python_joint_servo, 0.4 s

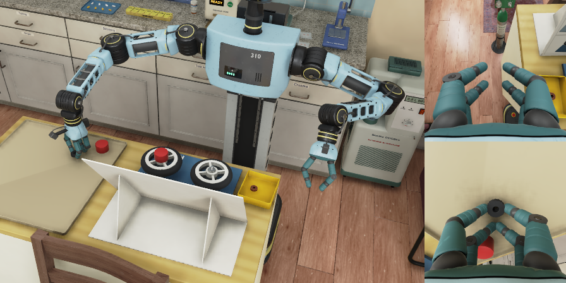R joints 64 72 -71 75 -96 82 -58, 474 -506 22, 0 0 -100, -50 -87 0, 22, tips 19 -18 131, 19 20 131, -19 7 130, -19 -4 131. L joints -17 74 18 136 54 -70 131, 469 331 142, 65 -1 -76, -1 -100 0, 24, tips 19 20 130, 19 -21 131, -19 -20 131, -19 20 131. Torso joints 690. Base. Camera 1494 293 1112, -73 -21 -64, -31 95 4
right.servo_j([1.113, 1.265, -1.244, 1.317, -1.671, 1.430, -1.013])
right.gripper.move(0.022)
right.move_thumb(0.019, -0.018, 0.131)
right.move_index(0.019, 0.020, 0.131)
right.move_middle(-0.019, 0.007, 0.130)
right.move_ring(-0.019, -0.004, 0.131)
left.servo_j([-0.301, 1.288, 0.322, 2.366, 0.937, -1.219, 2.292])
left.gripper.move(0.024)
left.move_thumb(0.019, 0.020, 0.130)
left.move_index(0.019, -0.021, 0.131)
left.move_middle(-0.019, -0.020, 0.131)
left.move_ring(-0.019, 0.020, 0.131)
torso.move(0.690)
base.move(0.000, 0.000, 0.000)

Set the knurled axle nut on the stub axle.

right.servo_j([1.197, 1.294, -1.200, 1.392, -1.670, 1.563, -1.195])
right.gripper.move(0.007)
right.move_thumb(0.019, -0.005, 0.126)
right.move_index(0.019, 0.000, 0.123)
right.move_middle(-0.019, -0.010, 0.121)
right.move_ring(-0.019, 0.014, 0.120)
left.move_ring(-0.019, 0.021, 0.131)
